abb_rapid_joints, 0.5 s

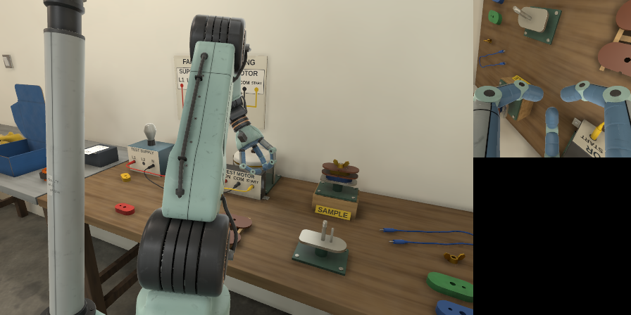R joints -23 21 91 -34 84 -42, 435 47 162, -13 -59 -80, 18 78 -60, 26, tips 0 -21 133, 18 10 132, -18 10 133. Torso joints 149. Base. Camera -316 -216 489, 85 41 -34, 44 -90 1
MoveAbsJ [-22.7,20.9,90.5,-33.9,83.6,-42.1], vmax, fine, tool0;
g_MoveTo 26.2;
Set_thumb [0.0,-21.5,132.8];
Set_index [18.0,10.4,132.4];
Set_middle [-18.3,10.5,132.8];
Set_torso [148.6];
Set_base [0.0,0.0,0.0];

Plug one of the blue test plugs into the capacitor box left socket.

g_MoveTo 26.1;
Set_thumb [0.0,-21.5,133.0];
Set_index [17.9,10.3,132.4];
Set_middle [-18.3,10.4,132.9];
Set_base [4.2,-62.6,0.0];
